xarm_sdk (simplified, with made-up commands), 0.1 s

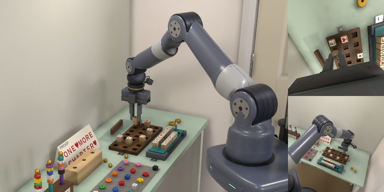R 200 -571 61, 0 0 -100, -67 75 0, 19. Base. Camera 940 1095 836, -40 -85 -35, -91 42 2
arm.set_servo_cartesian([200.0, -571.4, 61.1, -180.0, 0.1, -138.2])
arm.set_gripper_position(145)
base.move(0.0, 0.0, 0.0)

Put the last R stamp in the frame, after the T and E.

arm.set_servo_cartesian([187.1, -554.2, 80.6, -180.0, 0.1, -138.2])
arm.set_gripper_position(0)
base.move(0.1, 0.2, 0.0)
